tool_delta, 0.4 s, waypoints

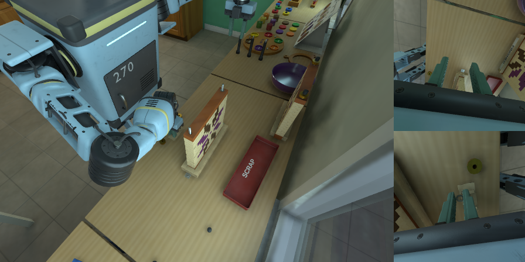R -126 671 469, 0 100 1, -86 -1 52, 15. L 163 389 798, -1 100 0, 86 0 -51, 42. Base. Camera 733, -2 81 58, 100 2 0

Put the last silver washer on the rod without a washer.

R526440350500500500485 L500500500 B500500500
